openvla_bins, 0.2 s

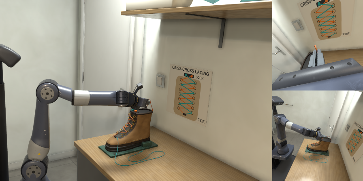R 59 66 1429, 58 12 81, 78 20 -59, 4. Base. Camera 642, 6 -98 -21

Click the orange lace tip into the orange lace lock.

103 126 128 151 121 108 1 128 128 128
